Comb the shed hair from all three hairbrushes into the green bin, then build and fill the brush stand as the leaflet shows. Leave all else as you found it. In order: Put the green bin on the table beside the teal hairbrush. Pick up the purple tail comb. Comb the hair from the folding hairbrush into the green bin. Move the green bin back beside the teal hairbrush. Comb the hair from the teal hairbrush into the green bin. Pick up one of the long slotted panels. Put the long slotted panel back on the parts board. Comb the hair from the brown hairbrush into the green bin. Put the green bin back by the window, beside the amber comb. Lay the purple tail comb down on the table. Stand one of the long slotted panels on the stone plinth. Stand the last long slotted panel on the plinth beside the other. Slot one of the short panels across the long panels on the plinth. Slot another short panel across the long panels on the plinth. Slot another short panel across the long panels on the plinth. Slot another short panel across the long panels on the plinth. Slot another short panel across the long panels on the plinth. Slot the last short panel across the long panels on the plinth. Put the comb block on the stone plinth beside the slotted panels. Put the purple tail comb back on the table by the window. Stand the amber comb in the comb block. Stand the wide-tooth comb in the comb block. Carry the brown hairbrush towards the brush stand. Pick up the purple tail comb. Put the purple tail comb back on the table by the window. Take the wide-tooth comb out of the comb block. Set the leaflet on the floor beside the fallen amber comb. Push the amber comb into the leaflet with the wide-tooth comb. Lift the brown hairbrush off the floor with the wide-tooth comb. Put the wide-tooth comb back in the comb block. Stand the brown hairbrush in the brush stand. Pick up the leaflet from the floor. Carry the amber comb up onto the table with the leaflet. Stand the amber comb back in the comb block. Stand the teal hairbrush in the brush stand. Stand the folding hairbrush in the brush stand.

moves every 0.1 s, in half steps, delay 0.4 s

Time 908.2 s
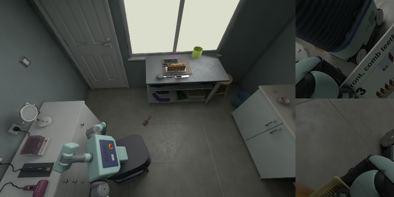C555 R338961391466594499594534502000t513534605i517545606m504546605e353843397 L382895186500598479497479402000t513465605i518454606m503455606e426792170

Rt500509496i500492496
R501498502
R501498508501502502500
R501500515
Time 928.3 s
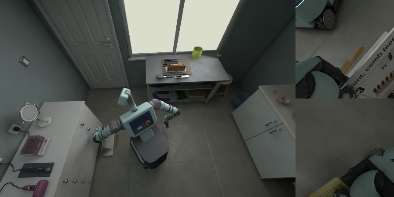C555 R553941429492594534522535409000t512533604i517544605m504546605e572824425 L324931390453588497412453500000t513465605i518455605m503455605e350829351

L520506500
L518504500
L518504500
L518504500500500502500
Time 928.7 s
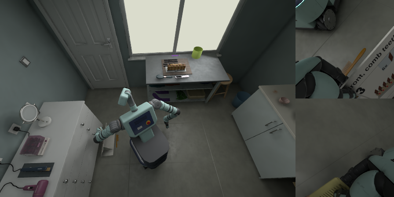C555 R553941429492594534522535409000t512533604i517544605m504546605e572824425 L328933390453588497412453500000t513465605i518455605m503455605e351830350

L516504500500500504500
L514502500500500504500
L510500500500500504500
L506498500
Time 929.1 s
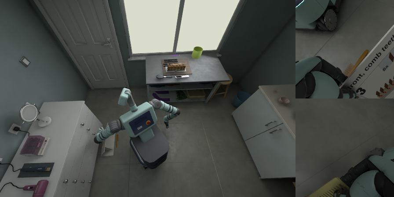C555 R553941429492594534522535409000t512533604i517544605m504546605e572824425 L332935390453588497412453500000t513465605i518455605m503455605e352831350

hold
hold
hold
L500498500t500492497i499504498m500502499
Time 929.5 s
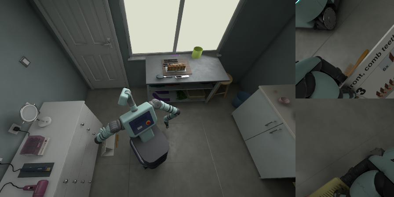C555 R553941429492594534522535409000t512533604i517544605m504546605e572824425 L335936390450587497413450500000t513465605i518455605m503455605e353832349

Lt500499500i500500501m500501500
Lt500501500i500499500m500499500
Lt500501500i500498500m500498500
Lt500501499i500498499m500497499
Lt500502500i500497500m500497500
Lt500510499i500491500m500492500
Lt500515499i500486500m500487500
